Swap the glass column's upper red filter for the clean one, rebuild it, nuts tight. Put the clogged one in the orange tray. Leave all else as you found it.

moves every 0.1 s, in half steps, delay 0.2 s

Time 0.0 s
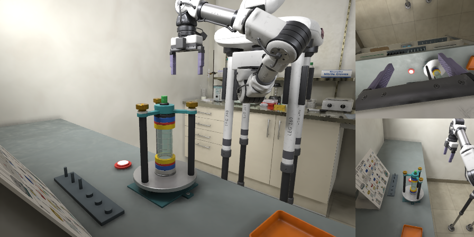C512 R511502447500600500580500441110e580480403

hold
R500494500
R500482500e500482500
R500464500e500464500
R500450500e500452500
R500448500e498452502
R500452500e500454502
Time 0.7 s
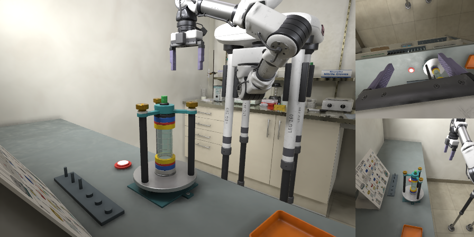C512 R511495447500600500580500441110e580474403

R500460500e500458500
R500472500e502466496
hold
hold
hold
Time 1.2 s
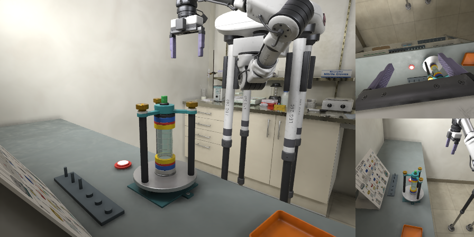C512 R511486447500600500580500440110e580464403

hold
hold
hold
B501497500
B502493500
B502488500
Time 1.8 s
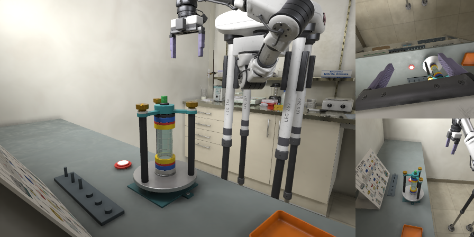C512 R511487447500600500580500441110e580465403

B503484499
B504480499
B506476499
B506473499
B507469499
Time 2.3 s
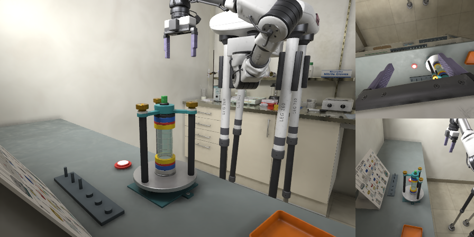C512 R502487451500600500580500440110e572465407

B507466499
B508463499
B508461498
B509459498
B510457499
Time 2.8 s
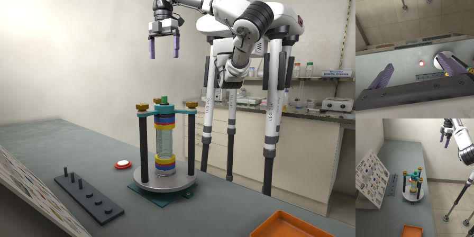C512 R485487459500600500580500440110e554465415

B510456499
B510455499
B510454498
B510453498
B510454498
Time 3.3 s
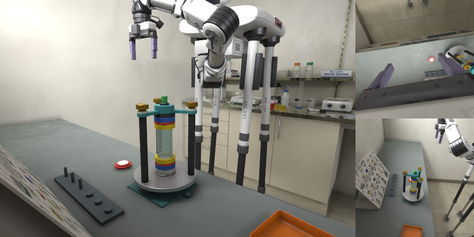C512 R463487469500600500580500440110e532465425

B510455499
B510456499
B509457498
B509459498
B508461499
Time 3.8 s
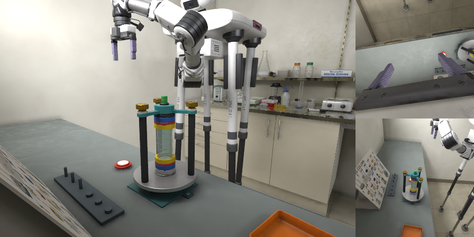C512 R441487480500600500579500439110e510465435

B508464499
B507467499
B507470499
B506474499
B505477499
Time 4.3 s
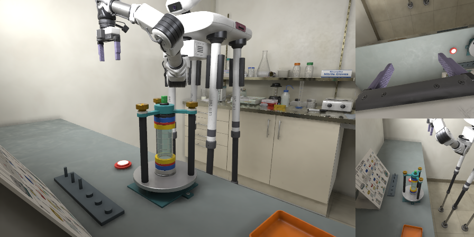C512 R423487489500600500579500439110e492465443

B504481499
B503485499
B502490500
B501494500
hold
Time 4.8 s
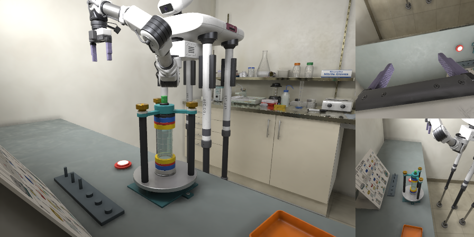C512 R415487493501600500579500439110e483465448

hold
hold
hold
hold
R514504483500496500460
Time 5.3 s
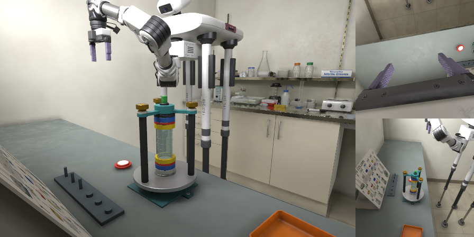C512 R414487494500600500579500439110e483465448

R529508462500492500460e545512492
R548510438500490502460e587504497
R559512421500488502500e606506503
R570516410500488500460e619506512
R573518404500490498460e621504522
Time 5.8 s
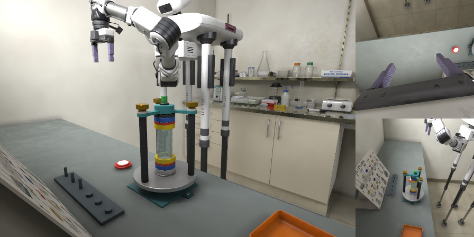C512 R423489482500600500583500444087e498466447

R575518402498490500469e612506528
R575518402498490500500e604508533
R575518402500490500500e591510534
R575518400500488498500e581502539
R575518400500488498500e571500540
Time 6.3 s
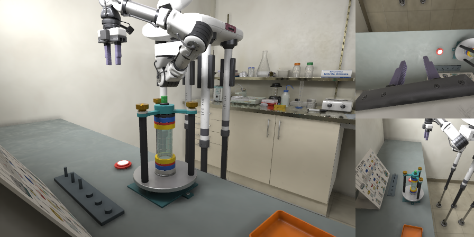C512 R445494454499600501588501453042e527469454

R575518402498490500500e558512531
R575518402498490500500e549504532
R575518402498490500500e540498530
R575516400498488500500e530506521
R573518400498488500500e520520506
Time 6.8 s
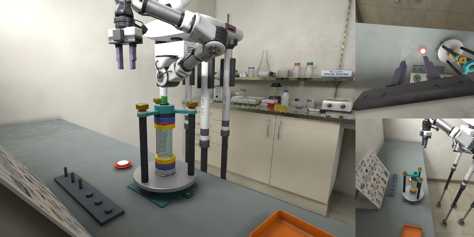C512 R463498431500600500592500461042e541470463

R573518400500490500500e512522499
R573518402500490500500
R573518404498490500500
R566518409498490498500
R553514426498488498500
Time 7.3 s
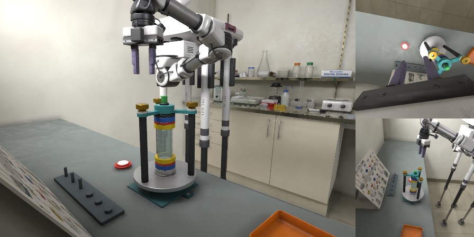C512 R485504404499600500596501471042e545475464

R537510445498490500500
R519504470498494500500
hold
hold
R498500502500500500500
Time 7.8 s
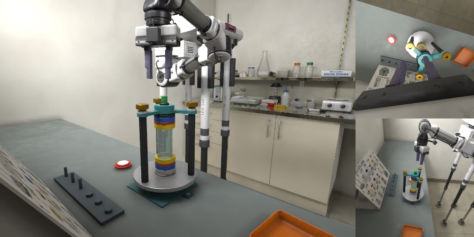C512 R492505394500600500597500476042e543477462

R500502504
R496518518500502500500e515500513
R493538532500504500500e526492526
R493558532500506500500e528500525
R496566518500506500500e523520512
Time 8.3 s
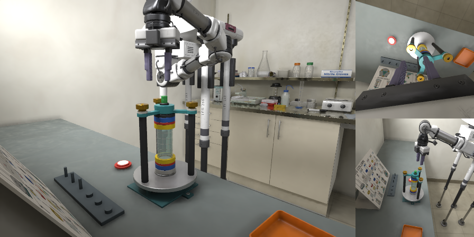C512 R491509397500600500597500475042e546476464

R497560506
R500542502500504500500
R500520500500504500500
hold
hold
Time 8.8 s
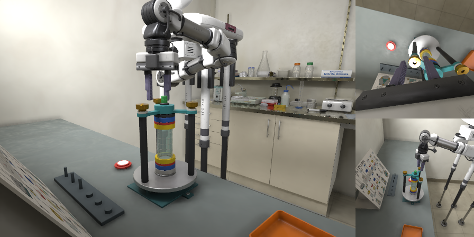C512 R490522400500600500596500471042e550481466

hold
R500500500500508500500
R500498500500516500460
R500500500500512500460
R500500500500504500460
hold
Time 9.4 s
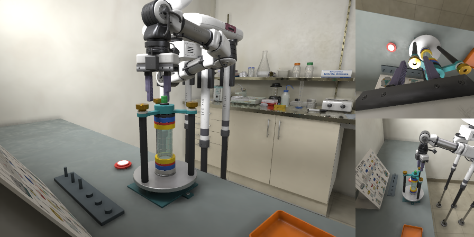C512 R490522400500600500593500464042e550481465

R500500500500500500463
hold
hold
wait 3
R500500500500452500500
R500500500500402500500
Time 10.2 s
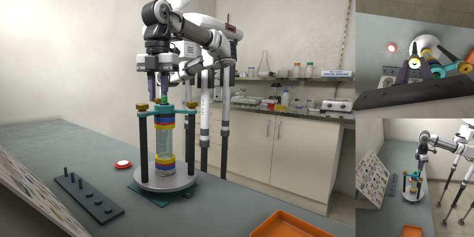C512 R490522400500600500593500464026e550481465

R498500500502376500500
R498500500502374500500
R498500500500376502500
R498500500500376502500
R498500500500376502500e493464511
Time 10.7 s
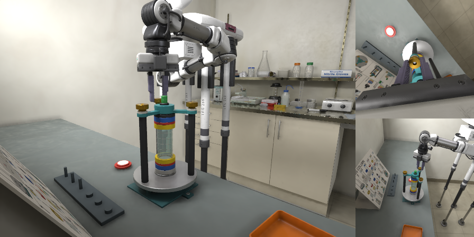C512 R490522400500600500587499550026e549475467

R498500500500374502500e497484506
R496500500500374502500e500496502
R496500500500376502500e500498500
R496500500500376502500e500502498
R496500498500376502500
